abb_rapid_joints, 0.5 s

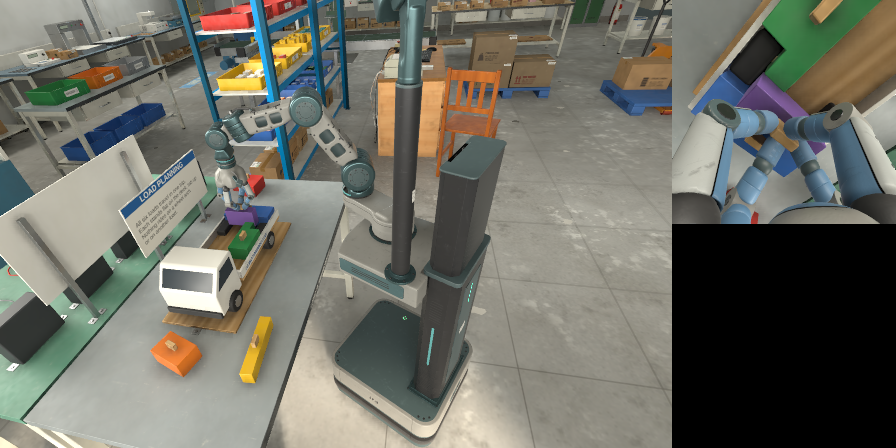R joints 12 -53 25 86 1 69 14, 550 238 184, 1 1 -100, 90 44 2, 23, tips 0 -21 155, 13 0 152, 0 21 156, -12 0 152. Torso joints 574. Base. Camera -389 789 848, 53 -59 -61, -79 -61 -8
MoveAbsJ [12.5,-52.5,24.6,85.5,0.6,69.0,13.6], vmax, fine, tool0;
g_MoveTo 23.3;
Set_thumb [0.0,-20.8,155.4];
Set_index [13.0,0.0,152.1];
Set_middle [0.0,21.5,156.2];
Set_ring [-12.2,0.0,152.1];
Set_torso [574.5];
Set_base [0.0,0.0,0.0];

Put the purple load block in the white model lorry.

MoveAbsJ [13.2,-53.4,26.6,88.4,0.5,64.0,13.9], vmax, fine, tool0;
g_MoveTo 8.6;
Set_thumb [0.0,-1.8,145.4];
Set_index [-6.0,-1.0,140.1];
Set_middle [-1.0,-10.5,135.2];
Set_ring [6.8,-1.0,139.1];
Set_base [0.1,0.0,0.0];
